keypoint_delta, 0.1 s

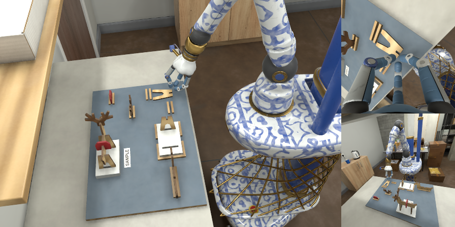R -37 951 956, -39 92 -5, 91 40 10, 10, tips 0 -14 146, 10 6 147, -10 6 146. Base. Camera 1858, -4 76 65, 100 6 0

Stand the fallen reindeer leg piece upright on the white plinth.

R497513499510505502493497500t500503498i497498498m503498498 B500500500
